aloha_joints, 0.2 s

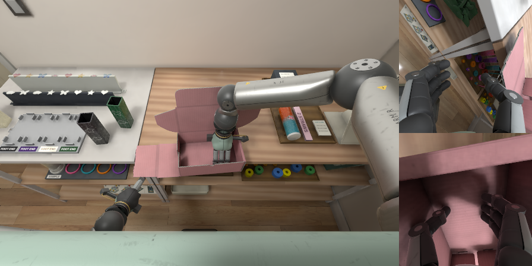R joints 84 19 -114 93 -65 -6 -18, 482 -83 881, -1 0 -100, -100 -2 1, 60, tips 0 -39 145, 23 38 147, 0 38 147, -23 38 147. L joints 25 60 -110 119 60 -47 -163, 355 255 820, 70 -1 -71, 59 -54 59, 59, tips 0 40 145, 23 -37 147, 0 -38 147, -23 -38 147. Torso joints 848. Base. Head 0 56. Camera 121 1 1563, 56 0 -83, 0 -100 0
[0.433, 1.041, -1.923, 2.085, 1.055, -0.812, -2.843, 0.47, 0.000, 0.040, 0.145, 0.023, -0.037, 0.147, 0.000, -0.038, 0.147, -0.023, -0.038, 0.147, 1.465, 0.339, -1.986, 1.620, -1.126, -0.111, -0.314, 0.47, 0.000, -0.039, 0.145, 0.023, 0.038, 0.147, 0.000, 0.038, 0.147, -0.023, 0.038, 0.147, 0.848, 0.000, 0.000, 0.000, 0.001, 0.976]

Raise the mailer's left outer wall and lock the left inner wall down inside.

[0.487, 1.149, -1.910, 2.247, 0.990, -0.841, -2.919, 0.48, 0.000, 0.040, 0.145, 0.023, -0.037, 0.147, 0.000, -0.038, 0.147, -0.023, -0.037, 0.147, 1.447, 0.333, -1.998, 1.607, -1.106, -0.131, -0.321, 0.50, 0.000, -0.042, 0.145, 0.023, 0.038, 0.148, 0.000, 0.038, 0.148, -0.023, 0.038, 0.148, 0.847, 0.000, 0.000, 0.000, 0.001, 0.976]
